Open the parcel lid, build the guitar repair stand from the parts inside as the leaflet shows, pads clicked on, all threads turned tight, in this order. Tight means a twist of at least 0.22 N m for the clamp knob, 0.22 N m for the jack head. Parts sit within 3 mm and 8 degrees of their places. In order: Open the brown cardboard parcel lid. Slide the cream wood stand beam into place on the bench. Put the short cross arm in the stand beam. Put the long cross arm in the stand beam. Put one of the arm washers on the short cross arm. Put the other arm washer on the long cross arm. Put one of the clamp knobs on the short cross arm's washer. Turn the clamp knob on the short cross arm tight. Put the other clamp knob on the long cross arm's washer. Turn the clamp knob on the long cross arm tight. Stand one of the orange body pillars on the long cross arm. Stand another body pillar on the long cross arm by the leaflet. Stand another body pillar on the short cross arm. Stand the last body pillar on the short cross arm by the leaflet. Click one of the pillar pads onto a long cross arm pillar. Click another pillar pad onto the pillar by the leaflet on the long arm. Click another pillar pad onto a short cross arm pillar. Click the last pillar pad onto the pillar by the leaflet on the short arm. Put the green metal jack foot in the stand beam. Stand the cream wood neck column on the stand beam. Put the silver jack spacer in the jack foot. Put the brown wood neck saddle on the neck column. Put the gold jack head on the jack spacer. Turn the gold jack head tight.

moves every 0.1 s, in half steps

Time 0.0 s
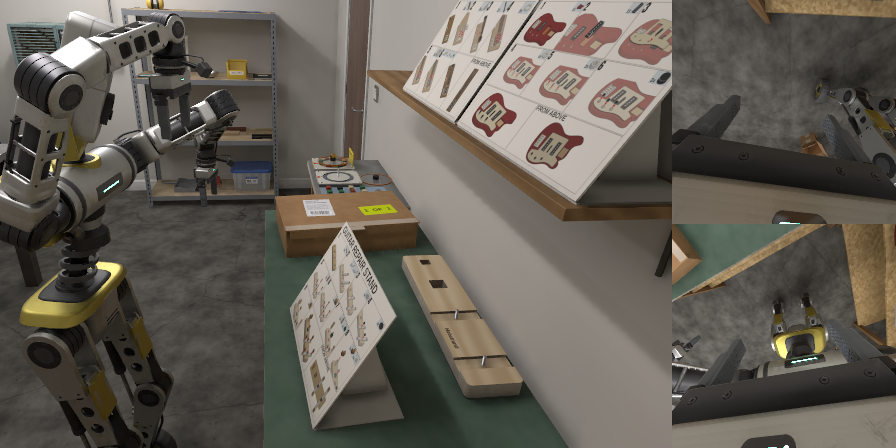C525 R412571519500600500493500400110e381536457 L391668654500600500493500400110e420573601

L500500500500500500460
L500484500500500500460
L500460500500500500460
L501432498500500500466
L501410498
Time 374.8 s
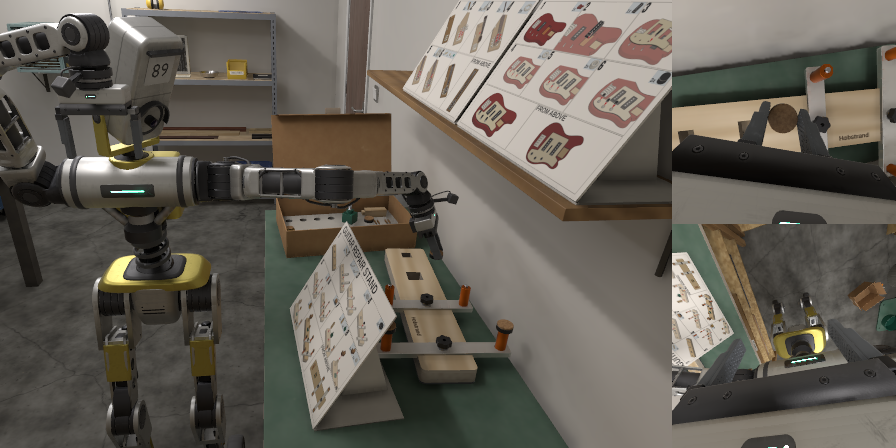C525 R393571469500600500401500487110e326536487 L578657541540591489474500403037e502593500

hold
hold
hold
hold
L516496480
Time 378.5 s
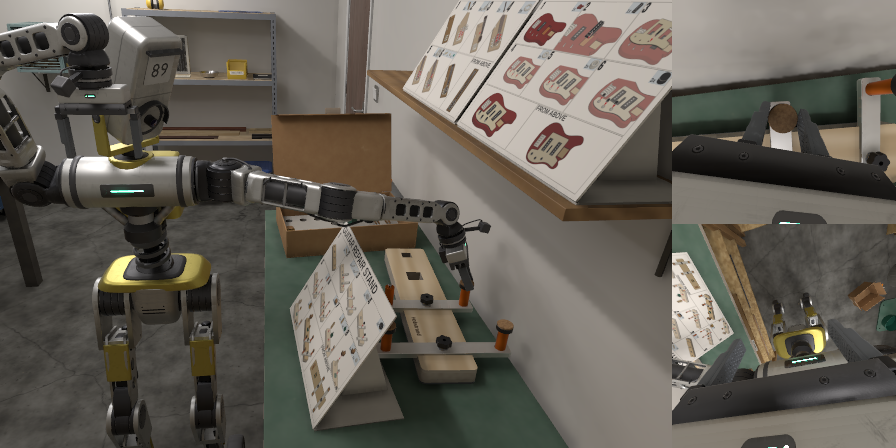C525 R393571469500600500401500487110e326536487 L596668519542590491478500402037e505605504

L500508500
L500512500
L500518500
L500522500
L500528500
L502532499
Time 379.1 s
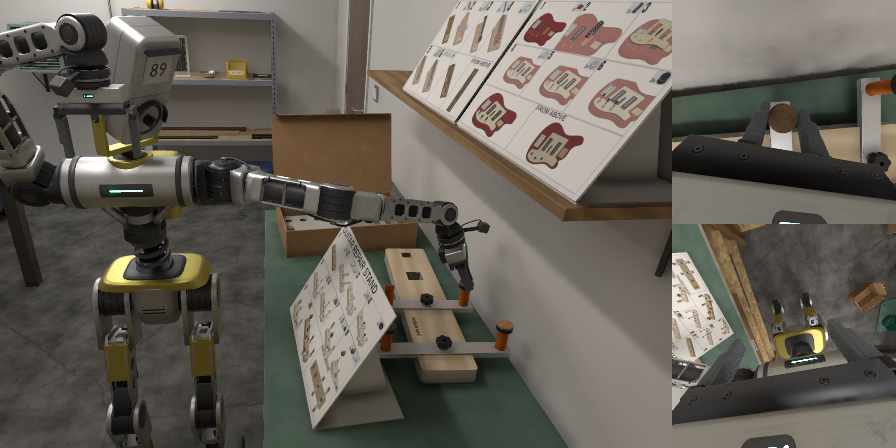C525 R392571469500600500401500487110e326536487 L595668519543590491478500402037e505606504

L502534499e506506511
hold
L506508499501500502500
L504508500500500504500
hold
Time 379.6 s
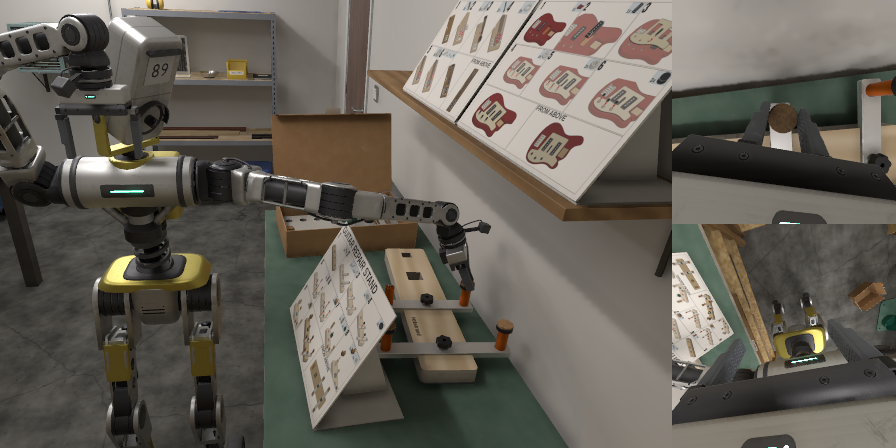C525 R393571468500600500401500487110e326536487 L596668519542590491478500402037e505604504

hold
hold
hold
L502502499500500500500
hold
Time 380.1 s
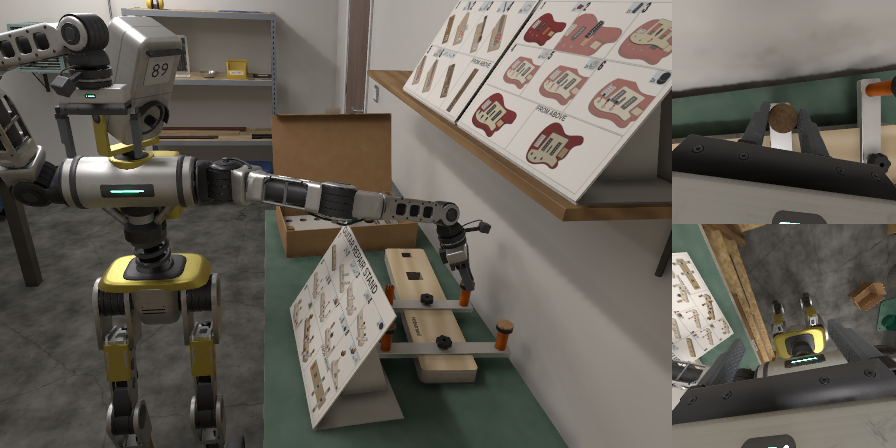C525 R393571469500600500401500487110e326536487 L596668519543590491478500402037e505604504

hold
hold
L500500500
hold
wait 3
L500500500500500500510
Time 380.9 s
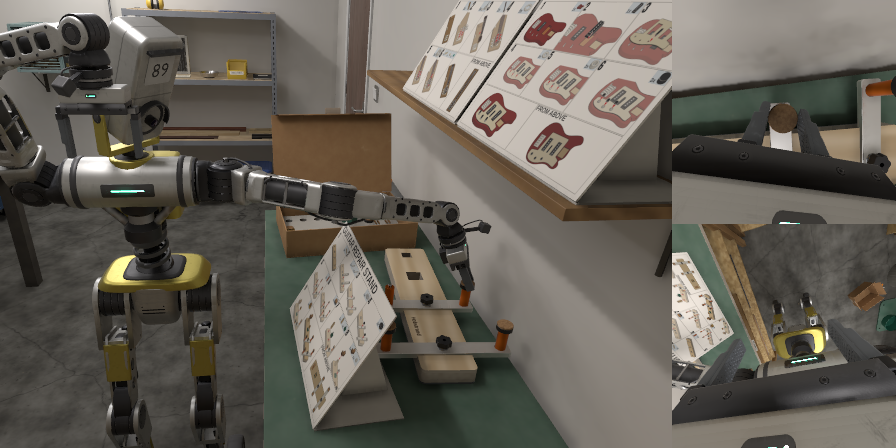C525 R393571469500600500401500487110e326536487 L596668519543590491478500402037e505604504

hold
hold
hold
hold
hold
L494480506499498503500
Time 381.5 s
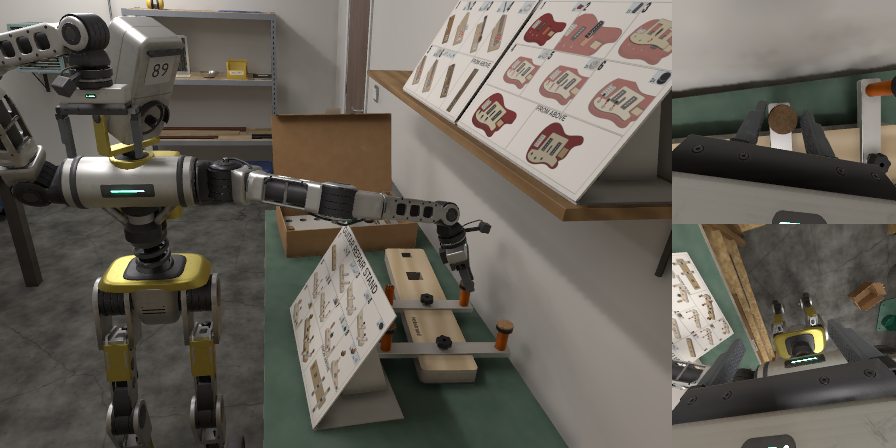C525 R393571469500600500401500487110e326536487 L596668519543590491478500402047e505604504

L485462515500500504500
L465466535505512509500
L446480559509524516500
L434494575511528519500
L426504582511530519500
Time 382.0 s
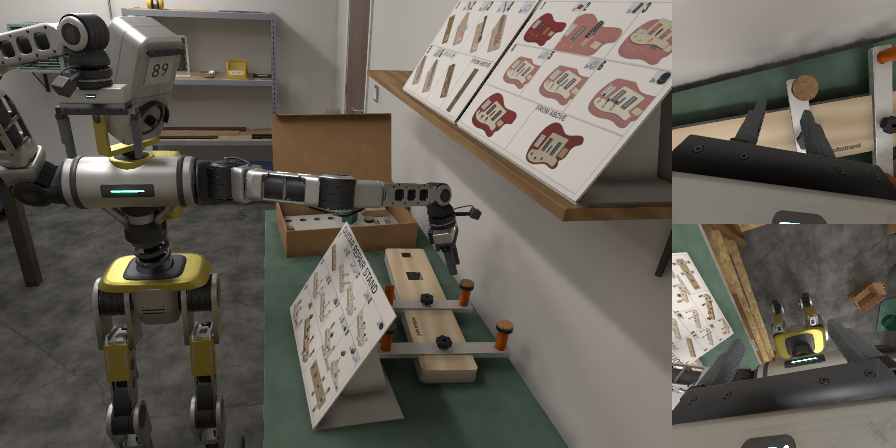C525 R393571469500600500401500487110e326536487 L585662531531594490465502406047e504599503

L423506584511530519500e505488513
L424506585511528519500e505488518
L426506586512528521500
L426506586512530521500
L425506584511530519500
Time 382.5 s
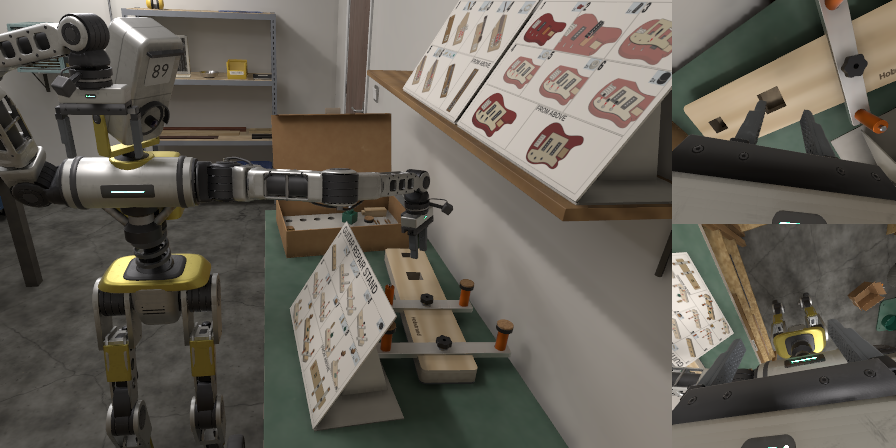C525 R393571469500600500401500488110e326537487 L564663554511599494440502420047e506597508

L430504580510528518500
L443502566509522516500
L460502547509516511500
L479502525
L492502507501502502500
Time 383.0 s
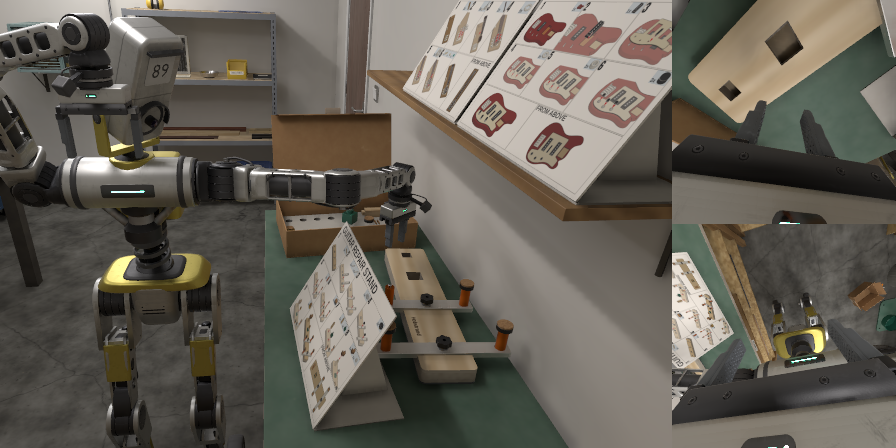C525 R393571469500600500401500487110e326537487 L550664569499600500427499432047e507599512

hold
hold
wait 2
B498500500
B491500500
B481500500
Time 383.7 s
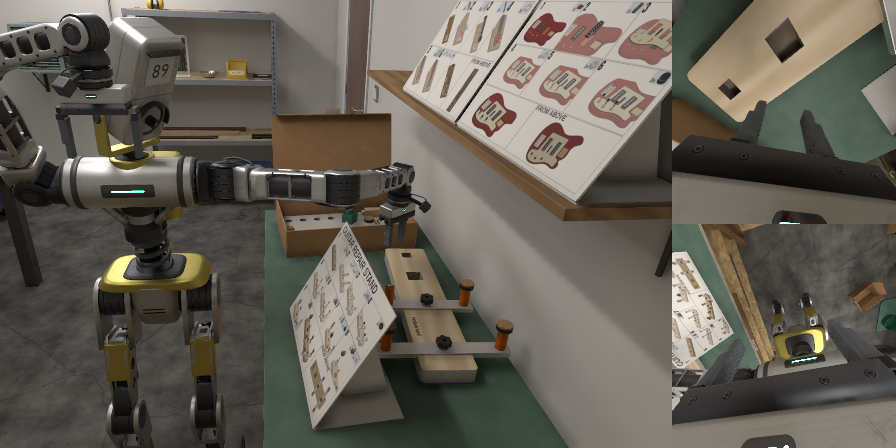C525 R393571469500600500401500487110e326537488 L550664570499600500427499432047e507599514

B471500500
L500500504 B461500500
B453500500
B446500500
B441500500
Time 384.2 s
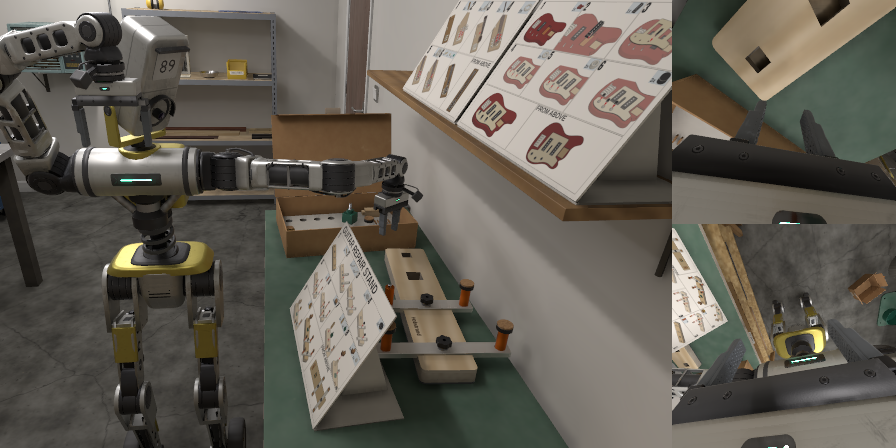C525 R390571491500600500401500487110e323537510 L547664592499600500427499432047e504599535

B437500500
B434500500
B432500500
B432500500
B434500500
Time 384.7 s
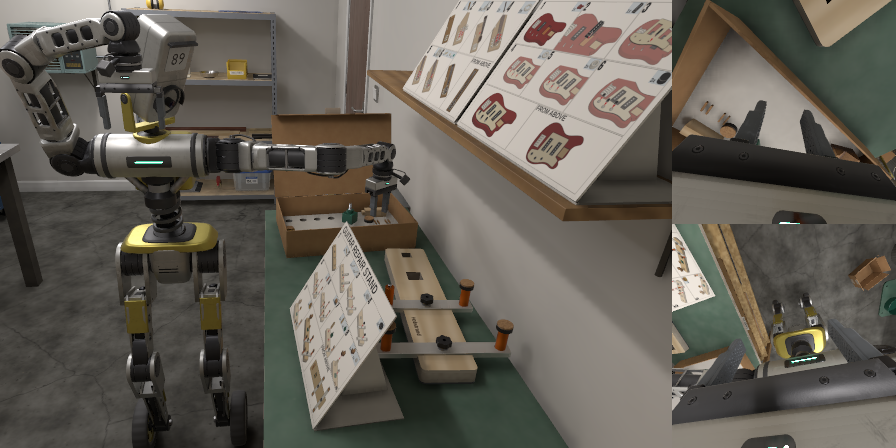C525 R386571528500600500401500487110e319537546 L543664628499600500427499432047e500599571

B437500500
B442500499
B448500499
B455500500
B463500500
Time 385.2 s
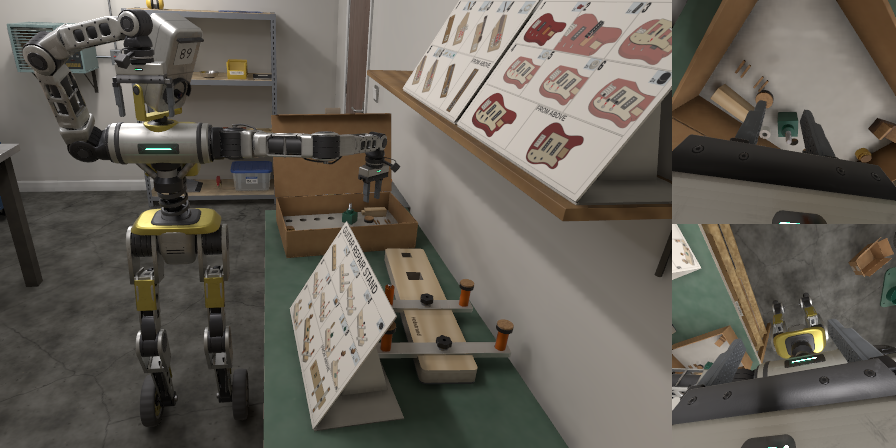C525 R382571558500600500401500488110e315537576 L539664658499600499427499432047e496599601

B473500500
B482500500
hold
hold
hold
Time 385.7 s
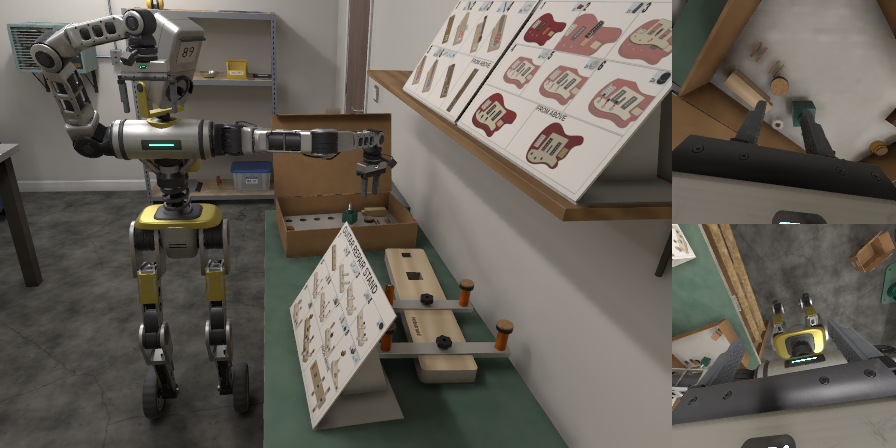C525 R381571566500600500401500488110e314537584 L538664666499600499427499432047e495599610

hold
hold
L503510505
L507520508501500497500
L508524507
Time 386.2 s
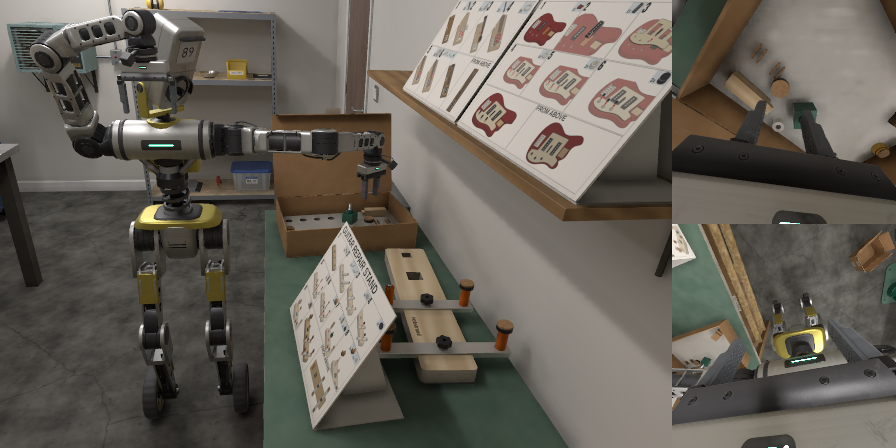C525 R381571566500600500401500488110e314537584 L539666667499600500427499432047e495599610

L507520508
L505512504
hold
L500500500
hold
L500502500
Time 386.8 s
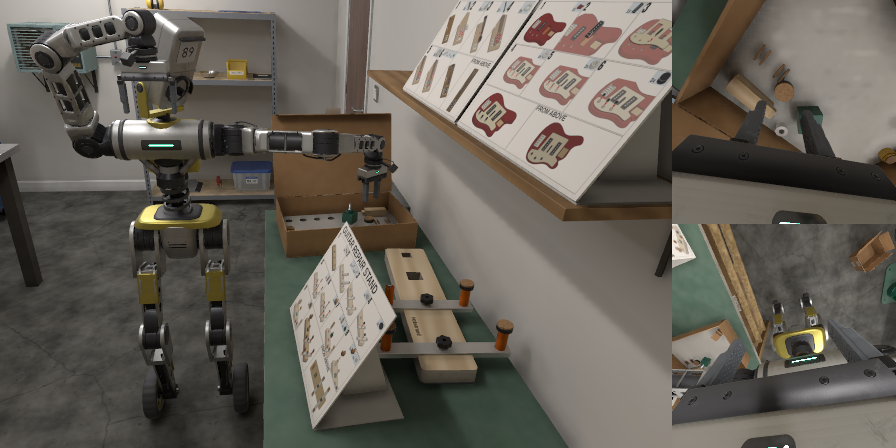C525 R381571566500600500401500488110e314537584 L540669668500600500427500432047e496600612

L500522500
L499544498
L500564500
L500572500
L500562500
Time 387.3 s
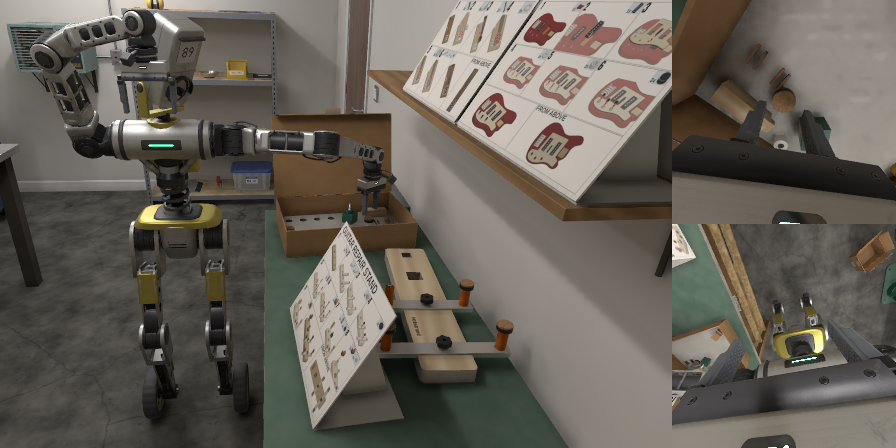C525 R381571566500600500401500488110e314537584 L539682668500600500427500432047e496602615

L502546499
L499534498
L500524500
L500512500
L500504500
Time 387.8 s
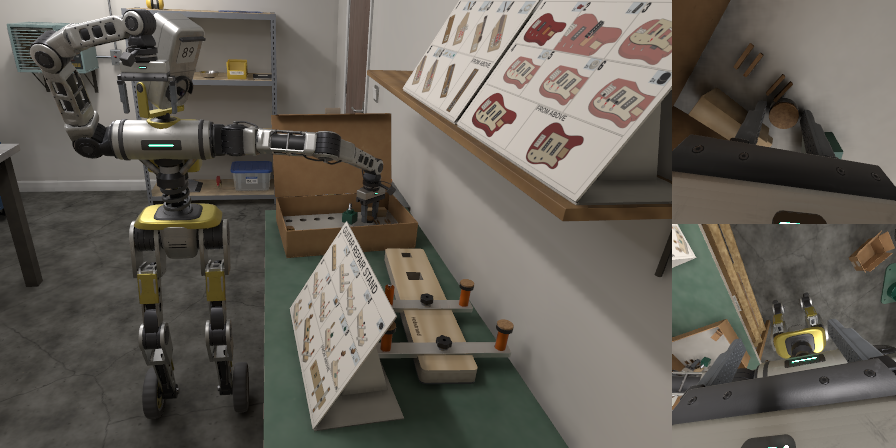C525 R381571566500600500401500488110e314537584 L540690667500600500427500432047e497604618

hold
L500500500
L500500500500500500460
L500500500500500500460
L500500500500500500463
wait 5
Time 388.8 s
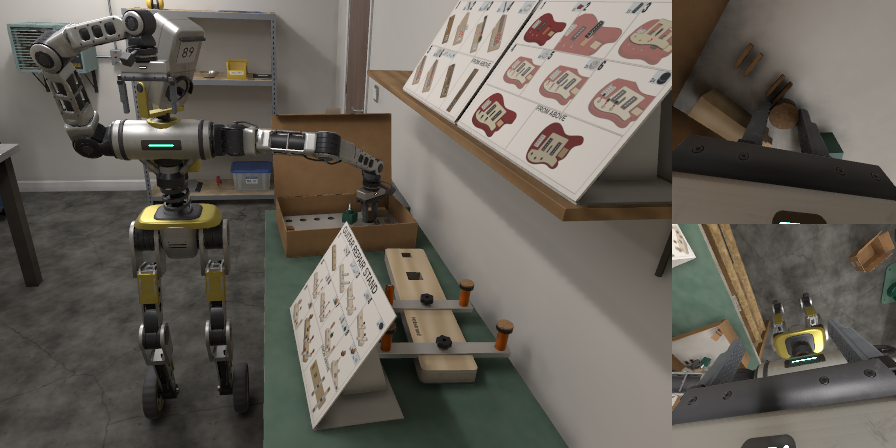C525 R381571566500600500401500488110e314537584 L540690667500600500427500432037e497604618

L500474500
L500446500
L499422498
L499406498
L501398497
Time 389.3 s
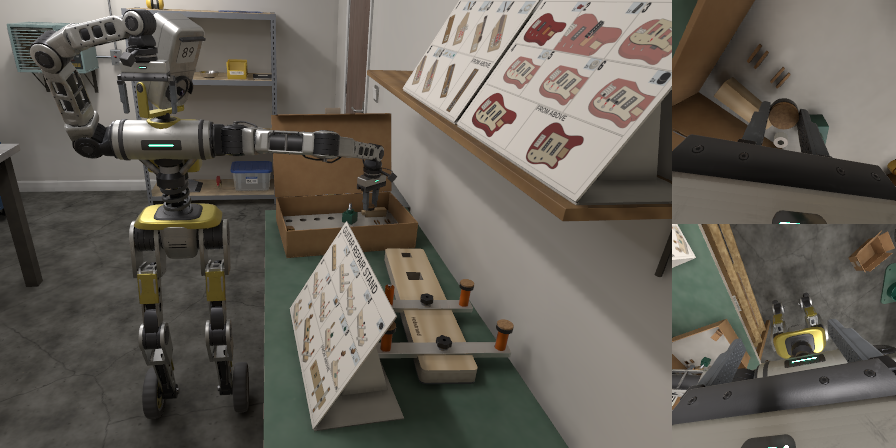C525 R381571566500600500401500488110e314537584 L539675667500600500427500432037e496601613

L500400491
L496416468500502500500
L493438438
L491472414500502500500
L492502402499504503500e465488428
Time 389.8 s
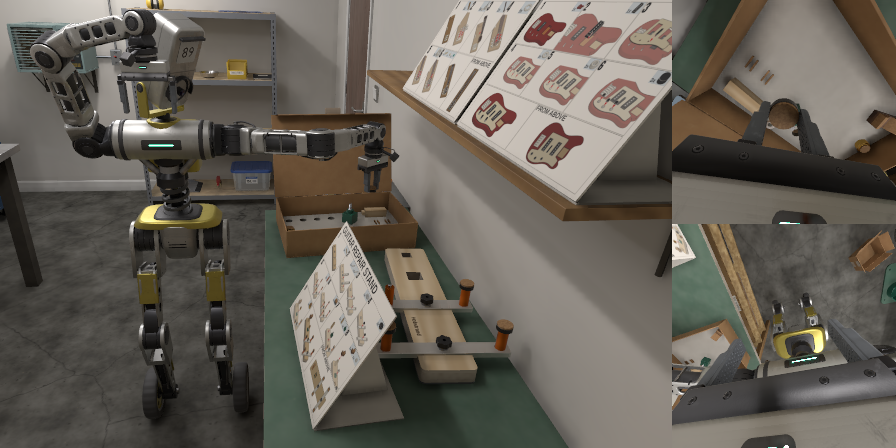C525 R381571566500600500401500488110e314537584 L538655655501600500426501433037e492598600

L491518397499504503500
L491520397500504500500
L490520398
L490520398500502500500
L490520398498504501500
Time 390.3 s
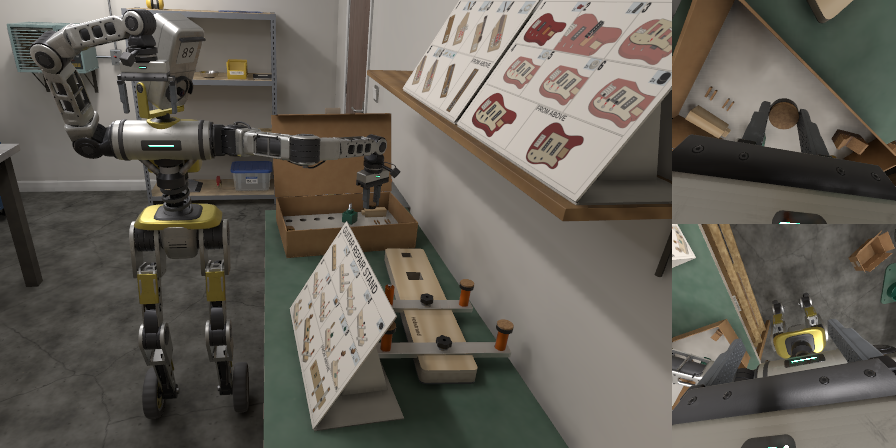C525 R381571566500600500401500488110e314537584 L536661627500600500424500435037e481598582

L491520400
L492520399500504500500
L491520397e455504461
L491518400500504500500e462500468
L492516406
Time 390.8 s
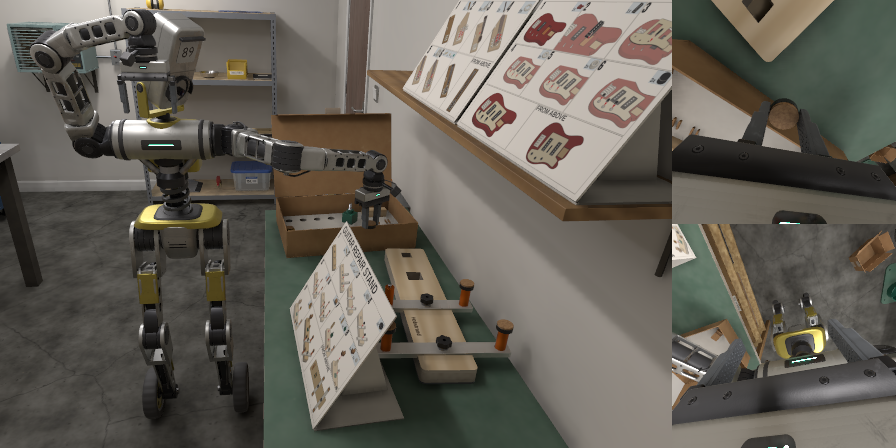C525 R381571566500600500401500488110e314536584 L534666600500600500422500438037e469599570

L492514424500502500500
L495510446
L498506471
hold
hold
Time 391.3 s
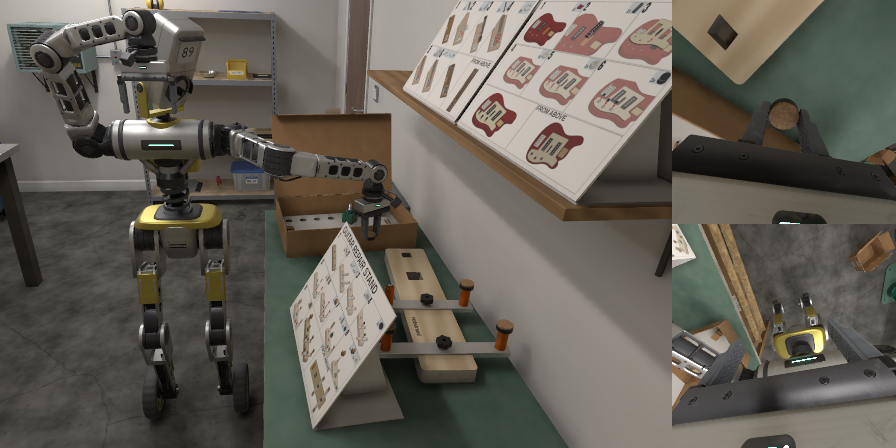C525 R381571566500600500401500488110e314537584 L533668587500600500421500439037e465601567

hold
B504500500
B514500500
B528500500
B542500500
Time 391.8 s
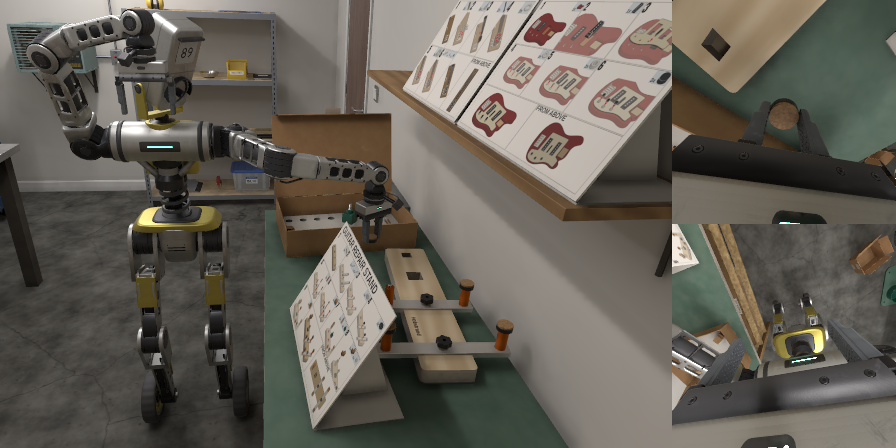C525 R382571559500600500401500488110e315537578 L534668580500600500421500439037e466601561

B552500501
B558500501
B559500501
B557500500
B551500500
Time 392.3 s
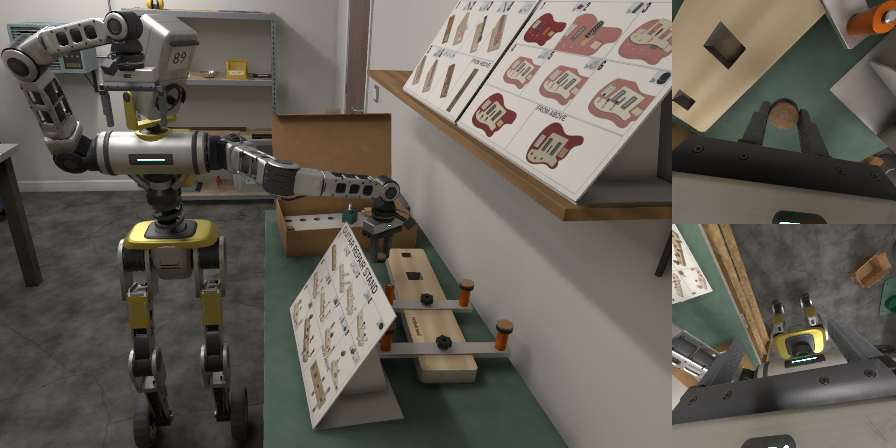C525 R386571527500600500401500487110e318537548 L538668549500600501421500439037e470601532

B541500500
B528500501
B513500501
hold
hold
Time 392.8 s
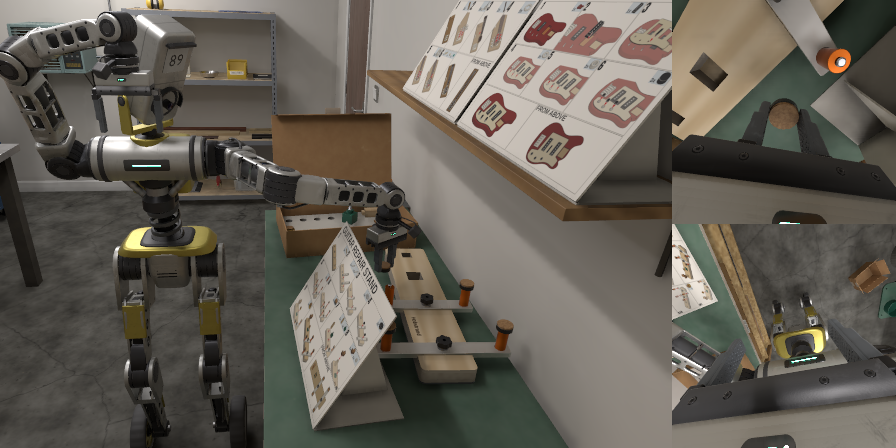C525 R387571517500600500401500487110e320537535 L540668539500600500421500438037e472601519

hold
hold
hold
hold
L501488481500502500500
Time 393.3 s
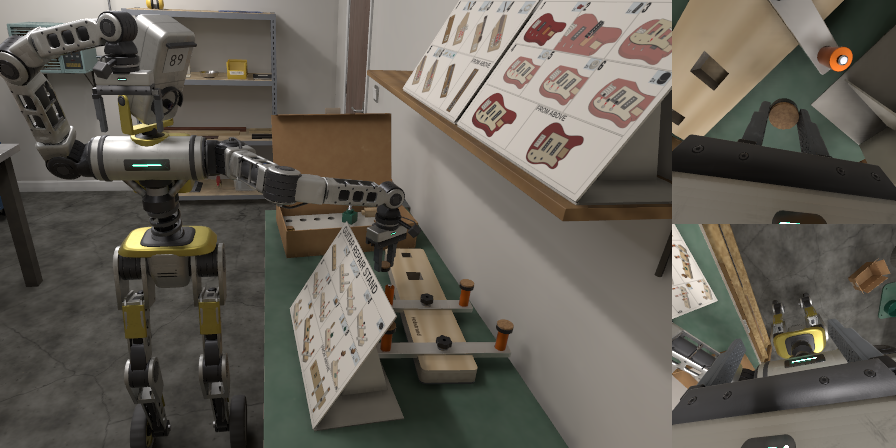C525 R387571517500600500401500487110e320537535 L540668539500600500421500438037e472601519

L503474460500504500500
L506462440500508500500
L507458430500510500500
L506470424500510500500
L506490428498508501500
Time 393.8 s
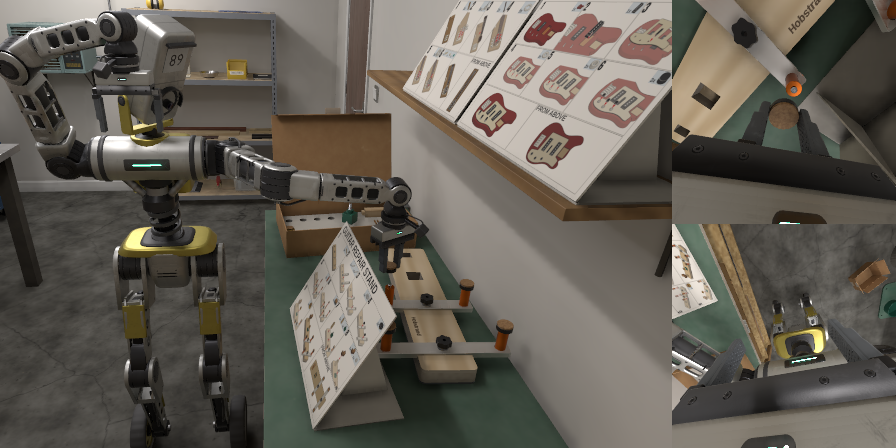C525 R387571517500600500401500487110e320537535 L542660521500600501417500445037e470599518

L505516454
L504534482
L503526496
hold
L498500501
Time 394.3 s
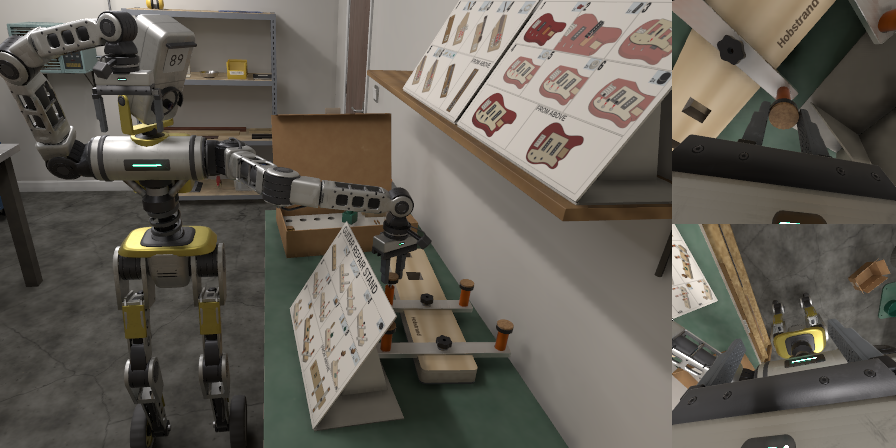C525 R387571517500600500401500487110e320537535 L542664517500600500416500445037e471602518

hold
hold
L501504502
L499510503
L499512503e500500500
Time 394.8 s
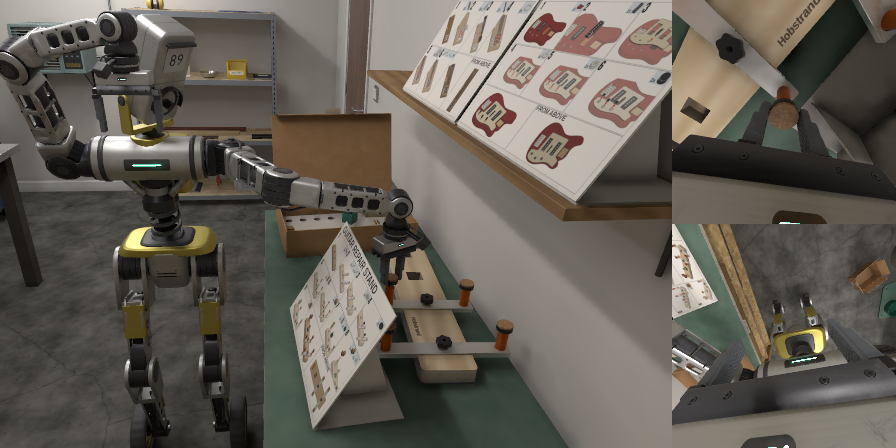C525 R387571517500600500401500487110e320537535 L542666518500600500416500445037e471602518

L498512501e500500500
L500510500e503502501
L500508500
L500504500
L498504501
